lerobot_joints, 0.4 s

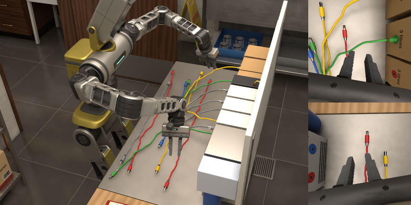R joints 104 28 -124 105 -98 85 -28, 433 -205 134, 11 -45 -88, -97 -25 1, 24. L joints 61 81 -68 110 65 -81 106, 417 448 157, 22 24 -94, 95 -26 15, 23. Torso joints 450. Base. Camera 812 -1283 1297, -31 72 -62, 93 36 -4
{"right_j1.pos": 103.8, "right_j2.pos": 27.5, "right_j3.pos": -123.9, "right_j4.pos": 105.2, "right_j5.pos": -98.1, "right_j6.pos": 85.2, "right_j7.pos": -27.9, "right_grip.pos": 21, "left_j1.pos": 60.9, "left_j2.pos": 81.5, "left_j3.pos": -67.7, "left_j4.pos": 110.0, "left_j5.pos": 65.0, "left_j6.pos": -80.9, "left_j7.pos": 106.1, "left_grip.pos": 21, "t1.pos": 450.3, "forward.pos": 0.0, "left.pos": 0.0, "turn_left.pos": 0.0}

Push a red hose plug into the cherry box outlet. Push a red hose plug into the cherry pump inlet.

{"right_j1.pos": 99.9, "right_j2.pos": 31.6, "right_j3.pos": -125.9, "right_j4.pos": 104.2, "right_j5.pos": -99.1, "right_j6.pos": 81.9, "right_j7.pos": -20.5, "right_grip.pos": 21, "left_j1.pos": 62.7, "left_j2.pos": 74.5, "left_j3.pos": -76.7, "left_j4.pos": 104.6, "left_j5.pos": 58.5, "left_j6.pos": -89.3, "left_j7.pos": 119.9, "left_grip.pos": 21, "t1.pos": 449.4, "forward.pos": 0.0, "left.pos": 0.0, "turn_left.pos": 0.0}
